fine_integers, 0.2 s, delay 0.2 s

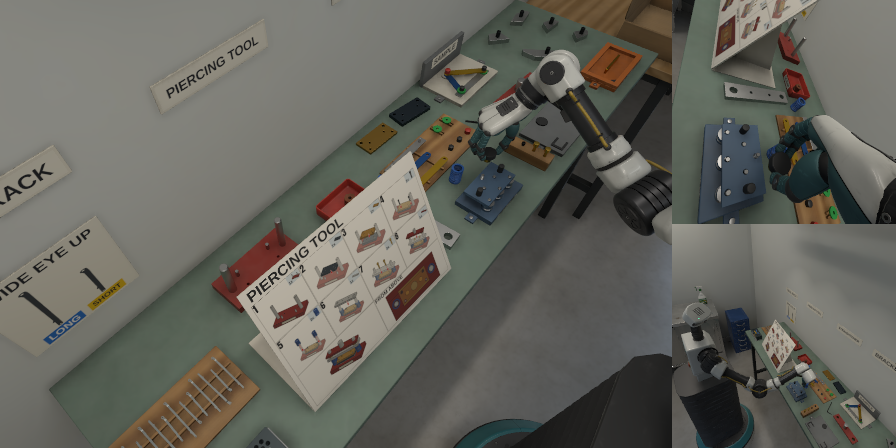R 557 -450 110, -1 0 -100, 67 75 -1, 26, tips 15 27 124, 24 67 125, 6 67 125, -11 43 56, -22 42 51. Base. Camera 384 379 917, 35 -46 -82, -81 -58 -2
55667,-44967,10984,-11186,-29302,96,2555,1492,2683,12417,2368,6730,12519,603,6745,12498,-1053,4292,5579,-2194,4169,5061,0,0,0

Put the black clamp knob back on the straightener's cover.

54855,-42293,9496,-9297,-29905,-71,1034,1698,5102,11607,2184,5538,12221,612,5555,12103,-1075,4357,5552,-2154,4166,5056,2,6,0
